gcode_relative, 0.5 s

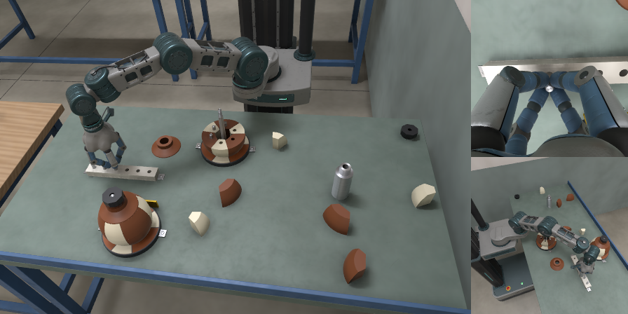R 548 -441 914, 1 0 -100, 73 68 1, 10, tips 0 -14 157, 14 0 157, 0 15 157, -15 0 157. Base. Camera 1253 166 1785, -65 -17 -74, -16 98 -9

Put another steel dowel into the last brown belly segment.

G91 G1 X0.1 Y0.5 Z4.2 A0.0 B0.0 C0.0 S0.0
M100 (thumb) 0.0 8.1 -5.2
M100 (index) -13.4 0.0 -8.2
M100 (middle) 0.0 -14.0 -8.2
M100 (ring) 12.8 0.0 -7.7
